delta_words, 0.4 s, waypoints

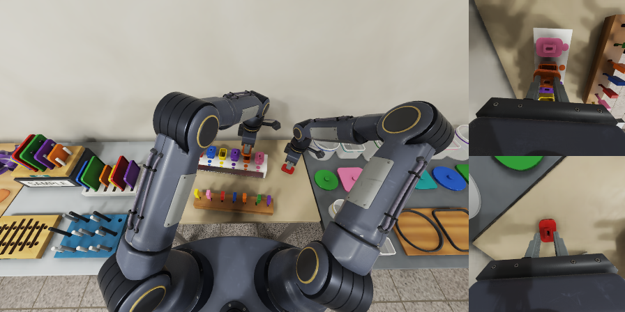R 256 704 460, 0 100 0, -51 0 -86, 26. L 53 598 473, -6 100 1, -20 -1 -98, 26. Base. Camera 748, 0 81 58, 100 0 0

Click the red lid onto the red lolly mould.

R right 0 tipaway 0 L right 5 down 19 near 3 ccw 3 close 25 B500500500
